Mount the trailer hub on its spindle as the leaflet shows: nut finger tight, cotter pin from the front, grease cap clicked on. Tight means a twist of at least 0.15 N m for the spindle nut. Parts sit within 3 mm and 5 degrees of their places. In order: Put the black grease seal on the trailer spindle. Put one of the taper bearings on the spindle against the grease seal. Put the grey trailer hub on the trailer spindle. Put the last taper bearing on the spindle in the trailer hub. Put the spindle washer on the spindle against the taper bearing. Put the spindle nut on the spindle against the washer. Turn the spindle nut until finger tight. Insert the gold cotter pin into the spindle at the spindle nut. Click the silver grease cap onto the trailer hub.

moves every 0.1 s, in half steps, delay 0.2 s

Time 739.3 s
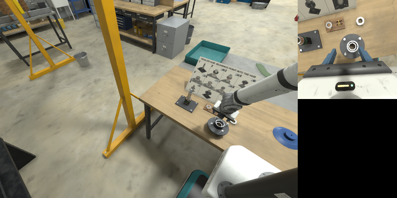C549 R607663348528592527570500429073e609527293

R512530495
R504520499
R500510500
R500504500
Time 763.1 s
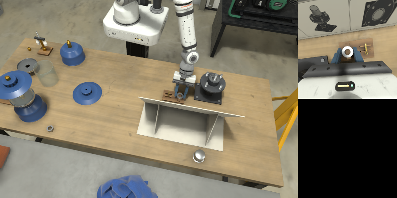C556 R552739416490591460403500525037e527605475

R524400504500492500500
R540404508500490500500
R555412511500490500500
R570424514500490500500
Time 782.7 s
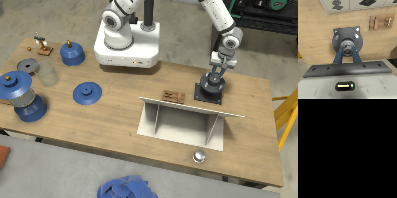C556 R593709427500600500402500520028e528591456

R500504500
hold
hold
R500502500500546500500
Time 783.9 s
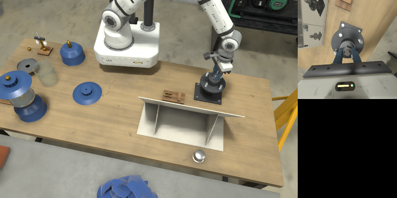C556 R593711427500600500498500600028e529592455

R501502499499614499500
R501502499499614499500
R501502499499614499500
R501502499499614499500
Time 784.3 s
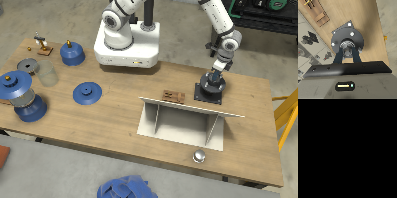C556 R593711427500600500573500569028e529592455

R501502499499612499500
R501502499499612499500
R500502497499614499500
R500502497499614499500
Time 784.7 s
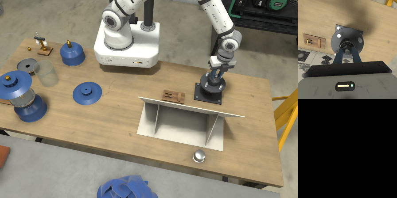C556 R593711427500600500600500494028e529592455

R500502497499614499500
R499502499499614499500
R499502499499614499500
R499502499500614500500
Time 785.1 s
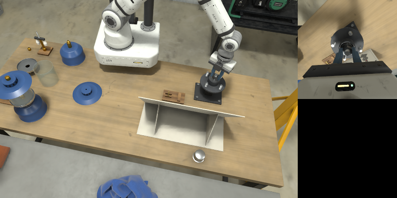C556 R593711427500600500562500422028e529592455

R499502499500606500500
R499502499499568499500
hold
R499502499500504500500
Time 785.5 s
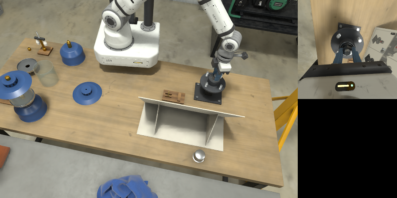C556 R593711427500600500497500400028e529592455

hold
hold
R500500500500500500500
hold
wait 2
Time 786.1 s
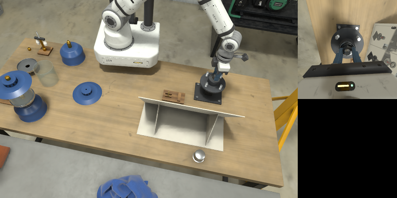C556 R593711427500600500495500400028e529592455

R500500500500500500515
R500500500500500500510
hold
hold
hold
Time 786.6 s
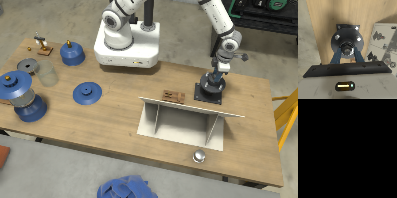C556 R593711427500600500495500400040e529592455

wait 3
R499500499500496500500
R499502499500462500500
R500500500500420500500
R500500500500396500500
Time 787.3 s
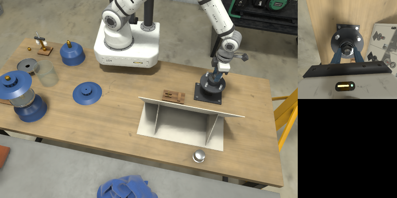C556 R593711427500600500499500400038e529592455

R500500500500390500500
R500500500500390500500
R500500500500390500500
R500500500500390500500
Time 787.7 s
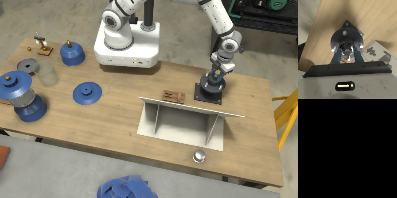C556 R593711427500600500567500426038e529592455

R499500501500390500500
R500500500500390500500
R500498500500390500500
R500498500500390500500
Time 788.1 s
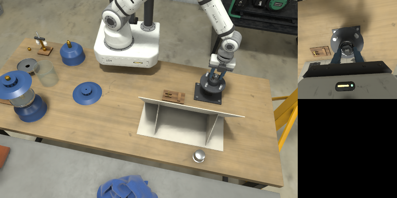C556 R593711427500600500600500497038e529592455

R500500500500390500500
R500500500500390500500
R500500500500390500500
R500500500500390500500
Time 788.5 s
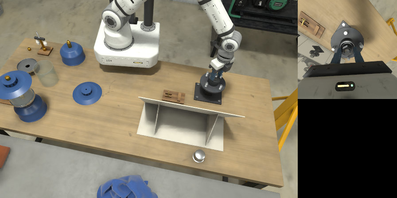C556 R593711427500600500572500570038e529592455

R500500500500390500500
R500500500500390500500
R500500500499390499500
R500500500499390499500
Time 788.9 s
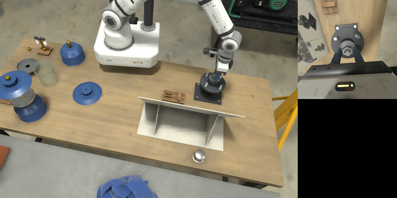C556 R593711427500600501499499600038e529592455

R499498501499390501500
R500498500499390501500
R500500500500390500500
R499500499500390500500
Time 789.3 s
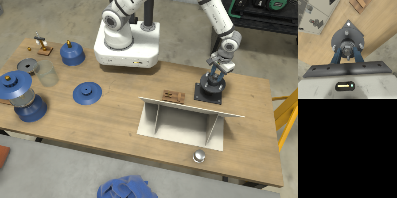C556 R593711427500600500435500576038e529592455

R499500499500390500500
R500500500500388500500
R500500500500392500500
R500500500500426500500
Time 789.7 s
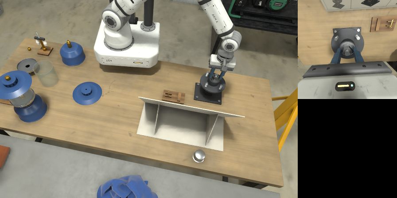C556 R593711427500600500400500495038e529592455

R500500500500468500500
hold
R500498500500500500486
hold
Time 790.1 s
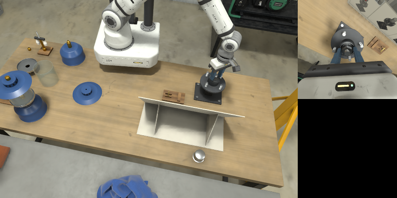C556 R593711427500600500412500453038e529592455

hold
hold
hold
hold
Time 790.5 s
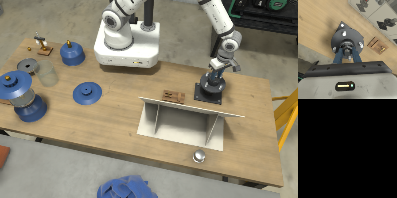C556 R593711427500600500412500453028e529592455

R500500500500504500500
R500500500500536500500
R500500500500578500500
R500500500500604500500
R500500500500610500500
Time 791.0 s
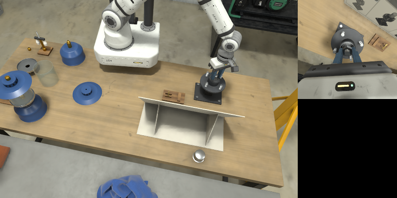C556 R593711427500600500402500479028e529592455

R500500500500610500500
R500500500500610500500
R500500500500610500500
R500500500500612500500
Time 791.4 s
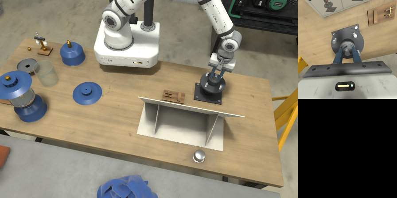C556 R593711427500600500417500556028e529592455

R500500500500612500500
R500500500500610500500
R501500499500610500500
R501500499500610500500
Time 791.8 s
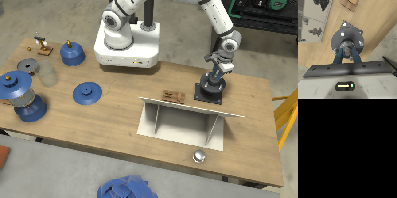C556 R592711427500600500483500599028e529592455

R501500499499610499500
R501500499499610499500
R501500499500610500500
R501500499500610500500
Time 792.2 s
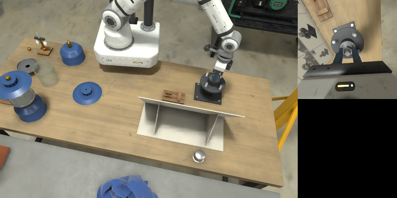C556 R592711427500600500551500586028e529592455

R501500499499610499500
R501500499499612499500
R500500497500612500500
R500500497500610500500
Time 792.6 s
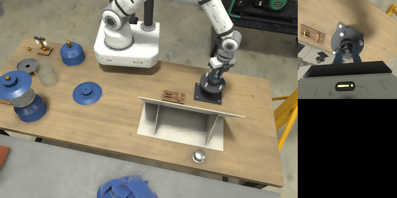C556 R593711427500600500599500513028e529592455

R500500497499610499500
R500500497499610499500
R500500497500610500500
R499500499500610500500
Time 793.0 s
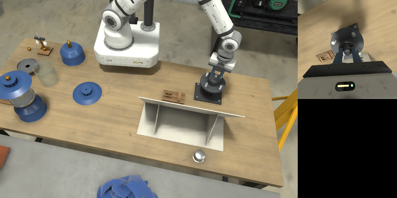C556 R593711427500600500578500438028e529592455

R499500499499610499500
R499500499500608500500
R499500499500574500500
R499500499500532500500
